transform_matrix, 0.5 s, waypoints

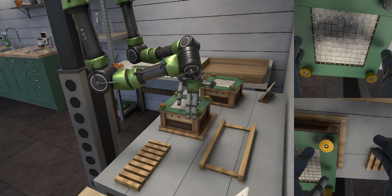R 475 -134 145, 0 0 -100, -7 -100 0, 99, tips 0 -59 146, 12 58 147, -12 58 147. L 420 -6 144, 0 -1 -100, -23 -97 1, 126, tips 0 75 146, 12 -74 147, -12 -74 146. Base. Camera 564 -938 565, -31 86 -40, 95 30 -10
right matrix: 0.998 -0.067 0.003 0.475 -0.067 -0.998 0.005 -0.134 0.002 -0.005 -1.000 0.145; gripper: 0.099; thumb: 0.000 -0.059 0.146; index: 0.012 0.058 0.147; middle: -0.012 0.058 0.147
left matrix: 0.972 -0.235 0.000 0.420 -0.235 -0.972 -0.006 -0.006 0.001 0.006 -1.000 0.144; gripper: 0.126; thumb: 0.000 0.075 0.146; index: 0.012 -0.074 0.147; middle: -0.012 -0.074 0.146
base: 0.000 0.000 0.000

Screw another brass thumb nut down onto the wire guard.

right matrix: 0.998 -0.067 0.003 0.474 -0.067 -0.998 0.004 -0.135 0.002 -0.005 -1.000 0.124; gripper: 0.100; thumb: 0.000 -0.060 0.145
left matrix: 0.972 -0.235 0.000 0.419 -0.235 -0.972 -0.006 -0.006 0.002 0.005 -1.000 0.114; middle: -0.012 -0.074 0.147
